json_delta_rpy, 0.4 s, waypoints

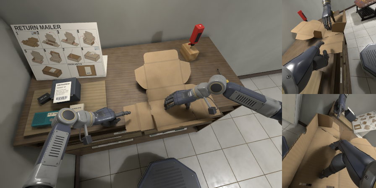R 473 -43 837, 1 0 -100, 20 98 0, 96, tips 16 -12 123, 21 106 124, 4 105 126, -13 107 122, -28 104 102. L 443 303 841, -13 -17 -98, -44 89 -10, 0, tips 27 -84 88, 27 -143 96, 5 -41 64, -10 -37 58, -21 -38 54. Base. Camera 239 217 1473, 48 -12 -87, -20 -98 2

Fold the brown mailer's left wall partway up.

{"right": {"position": {"x": -0.6, "y": -0.5, "z": -9.8}, "rotation": {"roll": -2.1, "pitch": 0.9, "yaw": 0.0}, "thumb": {"thumb_x": -0.1, "thumb_y": -0.1, "thumb_z": 0.0}, "index": {"index_x": 0.0, "index_y": -0.3, "index_z": 0.1}, "middle": {"middle_x": -3.0, "middle_y": 7.1, "middle_z": -0.1}, "ring": {"ring_x": 0.0, "ring_y": -0.1, "ring_z": 0.0}, "little": {"little_x": 0.0, "little_y": -0.1, "little_z": 0.0}}, "left": {"position": {"x": -74.8, "y": -22.5, "z": -20.7}, "rotation": {"roll": -17.0, "pitch": 11.1, "yaw": 0.3}, "thumb": {"thumb_x": -0.1, "thumb_y": 0.0, "thumb_z": 0.0}, "index": {"index_x": 0.0, "index_y": 0.1, "index_z": 0.1}, "middle": {"middle_x": 0.0, "middle_y": 0.8, "middle_z": 0.6}, "ring": {"ring_x": -0.2, "ring_y": 0.0, "ring_z": 0.1}, "little": {"little_x": 0.3, "little_y": -0.1, "little_z": 0.0}}, "base": {"forward": 0.1, "left": 0.1, "turn_left": 0.0}}
